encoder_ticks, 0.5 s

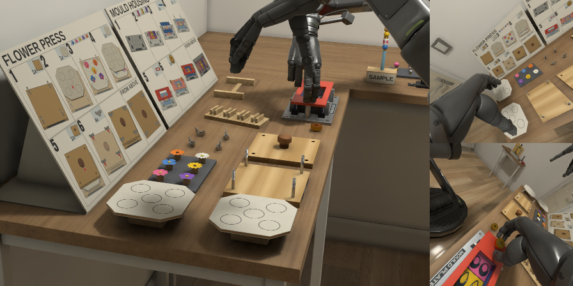R joints 108 51 -99 91 129 -72 -68, 491 -190 866, 0 0 -100, -20 98 0, 29, tips 15 25 124, 24 69 125, 6 69 125, -10 40 66, -21 39 59. L joints 119 64 -73 107 83 -93 42, 499 306 1058, 0 0 -100, -100 0 0, 96, tips 15 12 123, 21 -106 124, 4 -106 125, -13 -107 122, -28 -104 102. Torso joints 176. Base. Camera 333 1354 1340, 23 -90 -37, -97 -25 3
3278,2628,923,3083,3515,1234,1272,29,15,25,124,24,69,125,6,69,125,-10,40,66,-21,39,59,3401,2776,1212,3270,2987,995,2527,96,15,12,123,21,-106,124,4,-106,125,-13,-107,122,-28,-104,102,176,0,0,2048

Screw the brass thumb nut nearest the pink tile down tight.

3252,2456,943,2891,3528,902,813,20,15,30,124,24,65,125,7,65,125,-10,40,66,-21,39,59,3402,2777,1212,3272,2988,994,2528,96,15,12,123,21,-106,124,4,-106,125,-13,-107,122,-28,-104,102,176,0,0,2048
